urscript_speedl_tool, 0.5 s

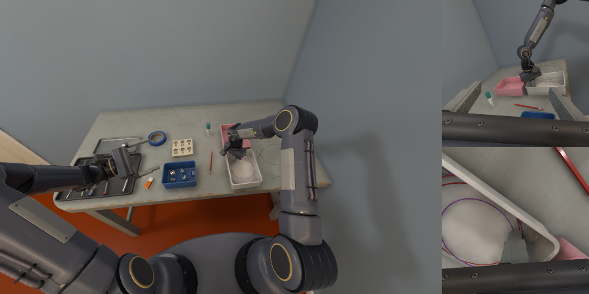R 74 750 526, 0 100 -1, -75 1 66, 0. L -271 503 383, 86 7 50, 44 38 -81, 110. Base. Camera 1593, 0 77 64, 100 0 0

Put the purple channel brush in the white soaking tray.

speedl(in_tool([0.000, 0.000, -0.001, 0.00, 0.00, 0.00]), a=5) # right
rq_move(196) # right
speedl(in_tool([0.000, 0.000, 0.000, 0.00, 0.00, 0.00]), a=5) # left
rq_move(0) # left
set_base([0.000, 0.000, 0.000])
